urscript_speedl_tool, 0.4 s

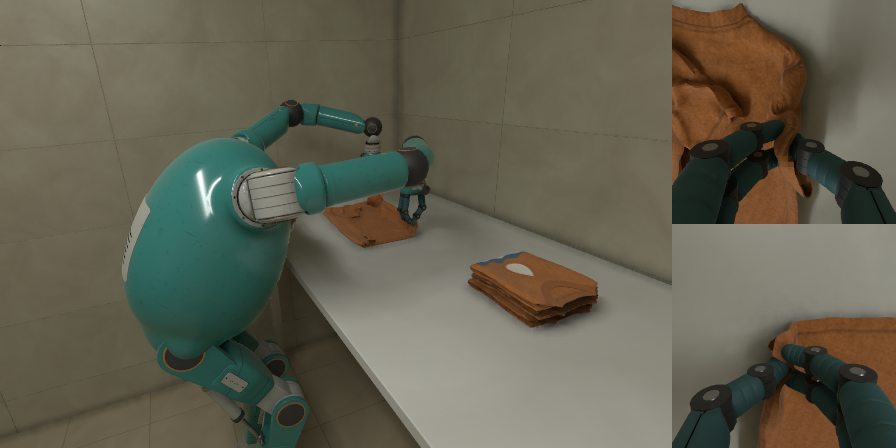R 226 440 1204, -1 100 -1, -92 -1 -40, 0, tips 0 -5 146, 12 6 146, -12 7 146. L 124 402 1463, 0 100 0, 92 0 39, 0, tips 0 8 146, 12 -7 147, -12 -2 147. Base. Camera 490, -2 34 94, 100 5 0

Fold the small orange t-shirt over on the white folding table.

speedl(in_tool([0.003, 0.021, 0.001, 0.00, 0.00, 0.00]), a=5) # right
rq_move(255) # right
set_thumb([0.000, 0.000, 0.000]) # right
set_index([0.000, 0.000, 0.000]) # right
set_middle([0.000, 0.000, 0.000]) # right
speedl(in_tool([0.001, -0.038, 0.006, 0.01, -0.01, -0.21]), a=5) # left
rq_move(255) # left
set_thumb([0.000, 0.000, 0.000]) # left
set_index([0.000, 0.000, 0.000]) # left
set_middle([0.000, 0.000, 0.000]) # left
set_base([0.000, 0.000, 0.000])
